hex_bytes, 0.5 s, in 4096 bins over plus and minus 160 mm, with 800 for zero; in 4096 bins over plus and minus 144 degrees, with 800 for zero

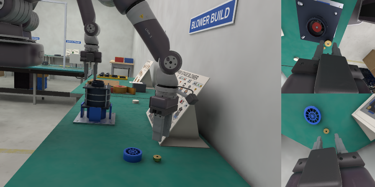R 86 239 624, -1 100 0, 53 1 85, 43. L -230 133 1023, 1 100 0, -100 1 -10, 31. Base. Camera 326, 2 18 98, 100 -9 0

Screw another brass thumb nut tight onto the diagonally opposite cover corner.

8008008008008008008B362C7DF7B97FC8036658C1800800800
